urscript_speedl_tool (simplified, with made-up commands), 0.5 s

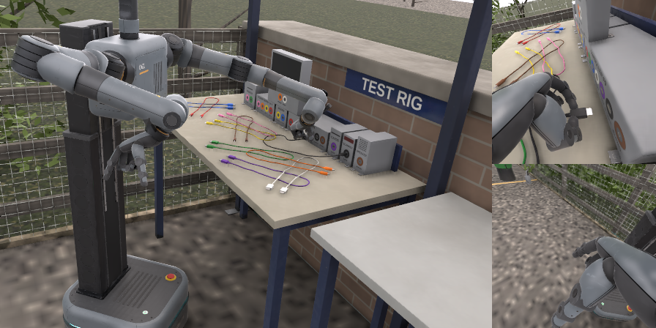R -277 547 1074, -9 89 -46, -88 14 46, 71, tips 17 -13 122, 29 105 124, 6 44 75, -13 40 67. L 301 688 1818, 34 91 25, 66 -4 -75, 3, tips 16 -32 107, 25 -58 109, 6 -45 63, -14 -43 56. Base. Camera 1568, 3 41 91, 100 -7 0

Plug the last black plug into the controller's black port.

right: speedl(in_tool([0.000, 0.000, 0.000, 0.00, 0.00, 0.00]), a=5)
right: rq_move(66)
right: set_thumb([0.000, 0.000, 0.000])
right: set_index([0.000, 0.000, 0.000])
right: set_middle([0.000, 0.000, 0.000])
right: set_ring([0.000, 0.000, 0.000])
left: speedl(in_tool([0.016, 0.005, 0.008, 0.00, -0.01, -0.02]), a=5)
left: rq_move(255)
left: set_thumb([-0.004, 0.018, 0.010])
left: set_index([0.000, -0.014, 0.012])
left: set_middle([0.000, -0.002, -0.002])
left: set_ring([0.000, -0.002, -0.002])
set_base([0.000, 0.000, 0.000])
